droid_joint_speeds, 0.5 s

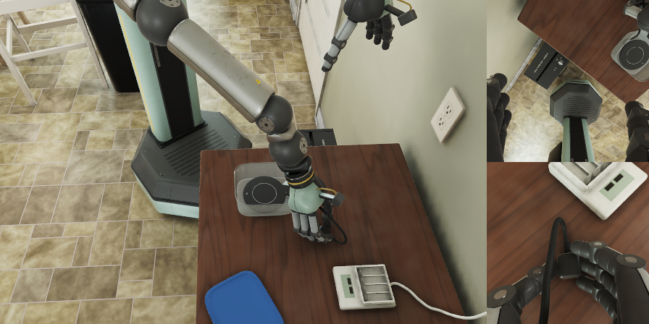R joints 72 -3 -108 21 -36 -1 -166, 811 -67 30, 52 11 -84, 27 -96 4, 21, tips 0 -18 144, 23 12 145, 0 21 147, -23 16 146. L joints 119 14 -122 73 -75 34 -124, 626 129 325, 0 0 -100, 0 -100 0, 126, tips 0 76 145, 23 -74 147, 0 -74 147, -23 -74 147. Torso joints 760. Camera 1020 -442 813, -48 35 -80, 59 81 0

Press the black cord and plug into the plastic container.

[0.34, 0.40, 0.14, 0.78, -0.42, -0.25, 0.77, 0.95, 0.000, 0.010, -0.004, 0.000, -0.007, -0.002, 0.000, -0.009, -0.003, 0.000, -0.010, -0.003, 0.00, 0.01, 0.00, 0.01, 0.00, 0.00, 0.00, 0.00, 0.000, 0.000, 0.000, 0.000, 0.000, 0.000, 0.000, 0.000, 0.000, 0.000, 0.000, 0.000, 0.000]
